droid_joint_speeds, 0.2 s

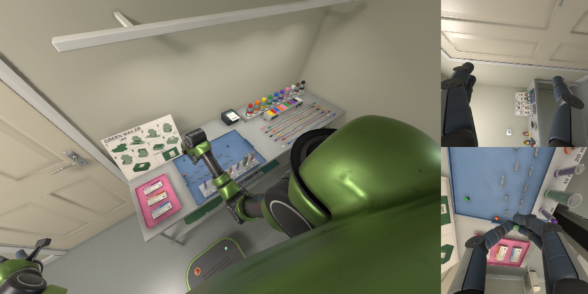R joints -4 13 106 9 -83 166, 571 -167 186, -6 -2 -100, -94 -35 6, 2, tips 0 -10 144, 12 6 144, -12 12 147. L joints 35 -12 143 0 -80 0, 467 483 388, 83 56 0, 0 0 -100, 126, tips 0 75 145, 12 -74 147, -12 -74 147. Torso joints 750. Base. Head -33 52. Camera 96 -41 899, 52 -34 -78, -55 -84 0

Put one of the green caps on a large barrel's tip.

[0.28, -0.48, 0.62, 0.16, -0.18, -0.21, 1.00, 0.000, 0.000, 0.000, 0.000, 0.000, 0.000, 0.000, 0.000, 0.000, 0.00, 0.00, 0.00, 0.00, 0.00, 0.00, 0.00, 0.000, 0.000, 0.000, 0.000, 0.000, 0.000, 0.000, 0.000, 0.000, 0.000, 0.000, 0.000, 0.00, 0.00, 0.00]
